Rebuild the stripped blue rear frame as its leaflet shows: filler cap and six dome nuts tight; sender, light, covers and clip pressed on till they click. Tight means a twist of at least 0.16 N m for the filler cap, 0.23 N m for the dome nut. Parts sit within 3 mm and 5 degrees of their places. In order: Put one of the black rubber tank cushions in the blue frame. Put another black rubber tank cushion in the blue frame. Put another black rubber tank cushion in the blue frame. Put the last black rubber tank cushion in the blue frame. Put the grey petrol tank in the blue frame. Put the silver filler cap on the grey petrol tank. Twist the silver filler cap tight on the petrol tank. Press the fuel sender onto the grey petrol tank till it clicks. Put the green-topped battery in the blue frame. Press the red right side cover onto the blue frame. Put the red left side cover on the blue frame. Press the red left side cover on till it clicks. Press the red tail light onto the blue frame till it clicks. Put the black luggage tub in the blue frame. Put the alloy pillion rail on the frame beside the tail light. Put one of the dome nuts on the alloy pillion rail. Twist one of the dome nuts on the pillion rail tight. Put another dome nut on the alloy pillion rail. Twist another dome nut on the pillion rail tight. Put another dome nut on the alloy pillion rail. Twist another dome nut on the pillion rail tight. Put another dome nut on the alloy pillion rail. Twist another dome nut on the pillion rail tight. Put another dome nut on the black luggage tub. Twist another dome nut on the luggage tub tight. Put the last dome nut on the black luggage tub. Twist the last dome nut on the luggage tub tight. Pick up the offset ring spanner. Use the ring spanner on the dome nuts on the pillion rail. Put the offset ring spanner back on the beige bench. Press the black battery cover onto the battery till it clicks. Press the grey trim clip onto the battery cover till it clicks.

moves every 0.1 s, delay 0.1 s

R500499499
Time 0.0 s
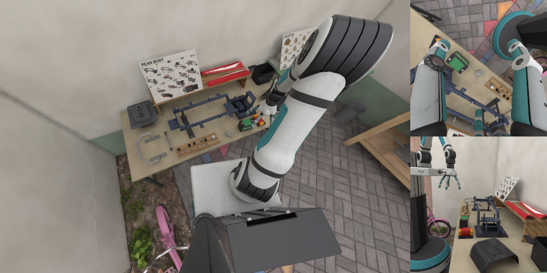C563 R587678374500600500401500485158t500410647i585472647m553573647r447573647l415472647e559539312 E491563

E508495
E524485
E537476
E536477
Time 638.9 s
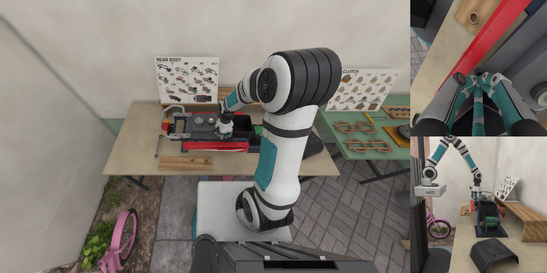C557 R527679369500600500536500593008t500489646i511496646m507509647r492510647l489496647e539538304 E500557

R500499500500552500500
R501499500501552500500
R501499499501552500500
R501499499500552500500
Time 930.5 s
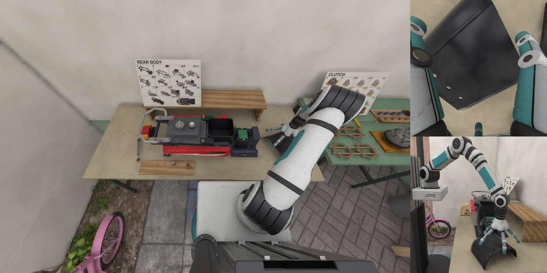C557 R637707379500600500464500593158t500381627i597468640m568594630r431595629l402468640e593572323 E500557

hold
hold
hold
Ri487504507l514505507
Ri483506508l517506508
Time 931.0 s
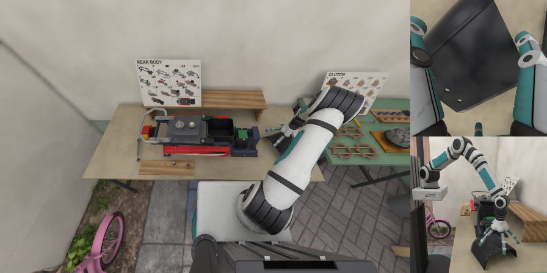C557 R637708379500600500464500593158t500381627i597468640m568594630r431595629l402468640e593573323 E500557

Ri483506507l504501502
Ri482505507l509502503
R500500500i484503506l510501504
Ri487501505l514503506
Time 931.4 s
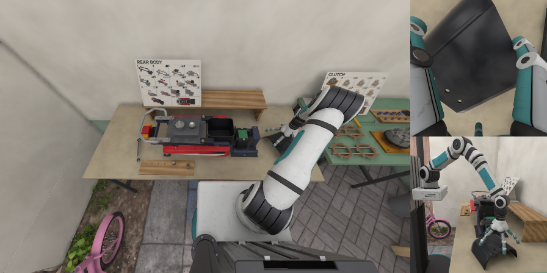C557 R637708379500600500464500593158t500381627i591472643m568594630r431595629l404470641e593573323 E500557

hold
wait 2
R499498499
R499496499
R499494499
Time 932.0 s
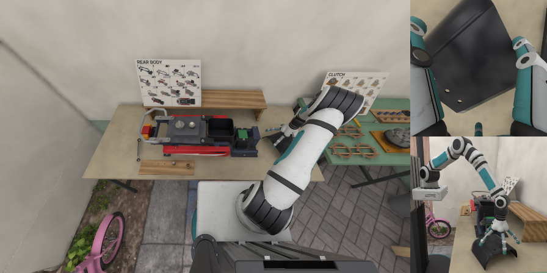C557 R637708379500600500464500593158t500381627i592472643m568594630r431595629l405471641e593573323 E500557

R500492499
R500492499
R500492499
R499494499
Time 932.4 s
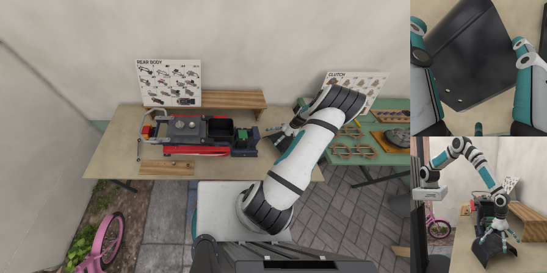C557 R637706379500600500464500593158t500381627i591472643m568594630r431595629l405472641e592571322 E500557

hold
hold
hold
R499490500
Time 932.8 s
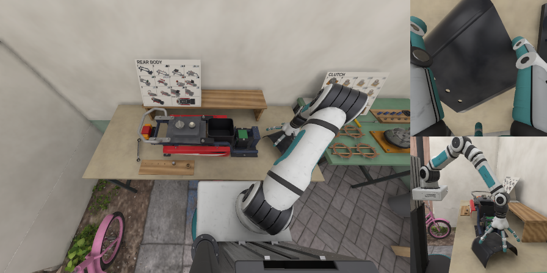C557 R637704379500600500464500593158t500381627i591472643m568594630r431595629l405472641e592570322 E500557

R499480500
R497471500
R494467499
R492464500500501500500
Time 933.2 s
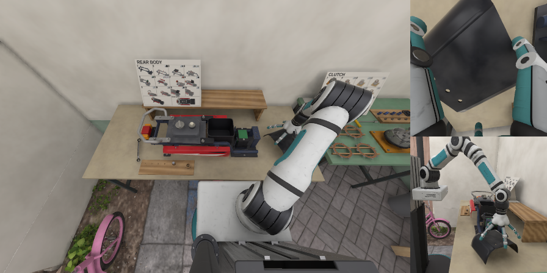C557 R637698379500600500464500593158t500381627i591472643m568594630r431595629l405472641e590566320 E500557

R490463500500502500500
R489462501500502500500
R489462501500502500500
R489463501499502500500
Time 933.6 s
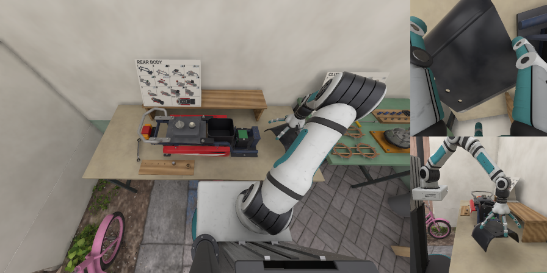C557 R633682380500600501466499594158t500381627i591472643m568594630r431595629l405472641e585557315 E500557

R488465501499502500500
R484470502500503501500
R479476502500503501500
R473485503500504500500
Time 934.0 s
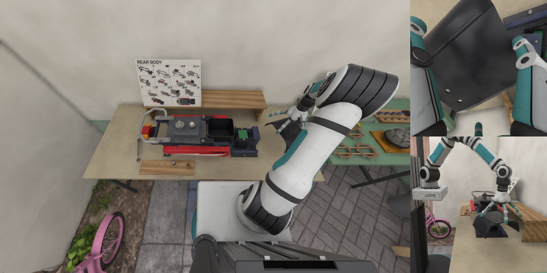C557 R628668381500600500470500595158t500381627i591472643m568594630r431595629l405472641e579550311 E500557

R468491504500505500500
R465496505500506500500
R464498505500507501500
R463500505500507501500
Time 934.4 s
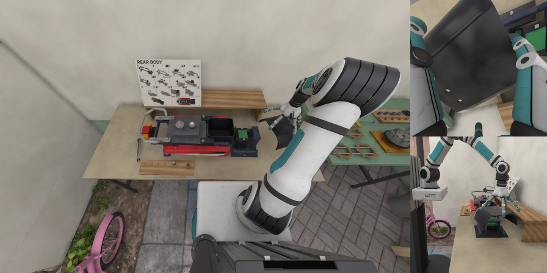C557 R615664383500600500477500597158t500381627i591472643m568594630r431595629l405472641e572546309 E500557

R463501505500506500500
R463503505500506500500
R464505505500506501500
R465508505501506501500
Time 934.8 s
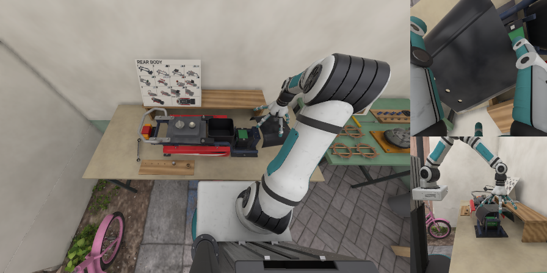C557 R597665386500600500488500599158t500381627i591472643m568594630r431595629l405472641e565544309 E500557

R466511505501506501500
R466512505500506500500
R467513504500505500500
R471516503500504501500
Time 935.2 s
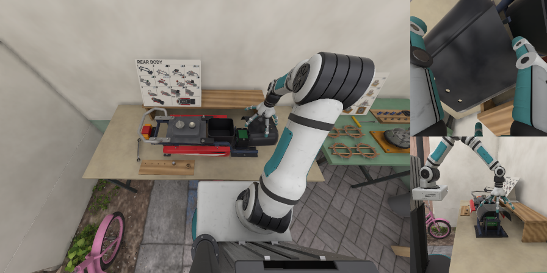C557 R584670389500600501496499600158t500381627i591472643m568594630r431595629l405472641e561544311 E500557

R478519503500504501500
R486523502
R492524500500501500500
R497523499
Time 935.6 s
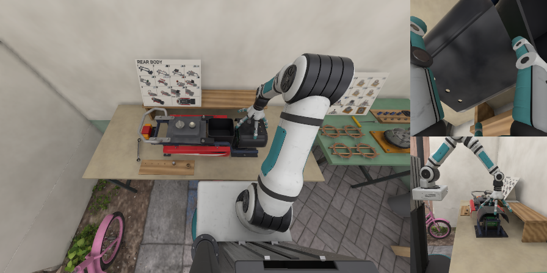C557 R575678390500600501501499600158t500381627i591472643m568594630r431595629l405472641e558547316 E500557

R500518499
R501510499
hold
hold
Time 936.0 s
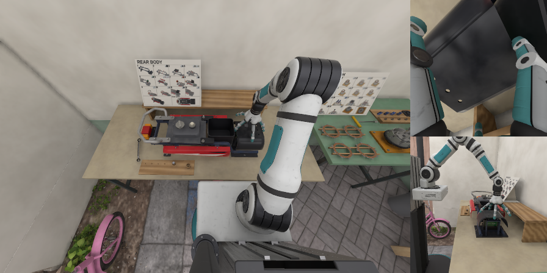C557 R574686390499600501502499600158t500381627i591472643m568594630r431595629l405472641e559551320 E500557

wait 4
R501499499
hold
R501499499
hold
hold
R501500499
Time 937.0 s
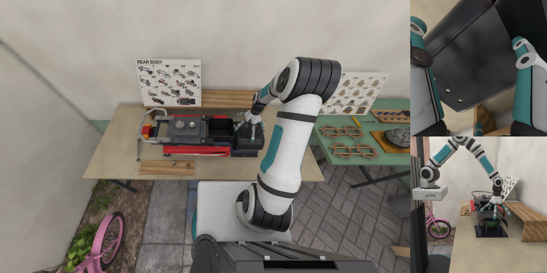C557 R574687390499600501502499600158t500381627i591472643m568594630r431595629l405472641e559551320 E500557

R501502499501500501500
R500504499
R500505498
R500504498
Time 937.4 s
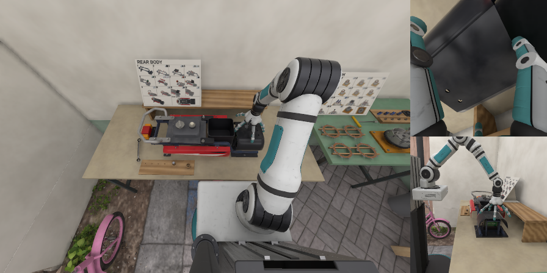C557 R574688390499600502502498600158t500381627i591472643m568594630r431595629l405472641e559551321 E500557

R500503499501500500500
R500503499
R500504499
R500503499
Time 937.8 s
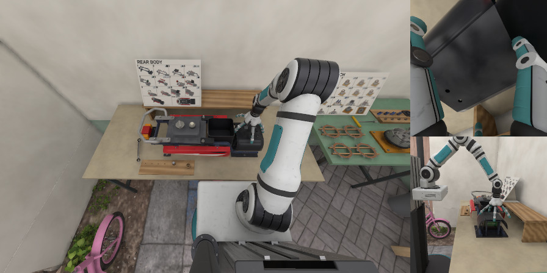C557 R574690390499600503502498600158t500381627i591472643m568594630r431595629l405472641e559552322 E500557

hold
hold
hold
R501502499
R501504499
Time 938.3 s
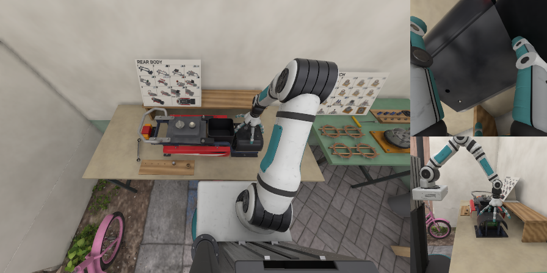C557 R574691390499600503502498600158t500381627i591472643m568594630r431595629l405472641e559552322 E500557

hold
hold
hold
R500499499i509497494l489496492
Ri513496492l487495491
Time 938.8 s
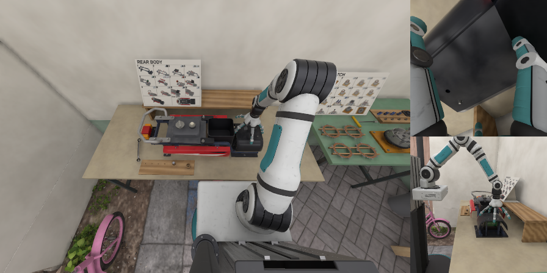C557 R574692390499600502502498600158t500381627i592472643m568594630r431595629l405472641e560553323 E500557

Ri514495491l486495490
Ri505498497l495497496
Ri504498497l502500501
Ri503498498l505501504
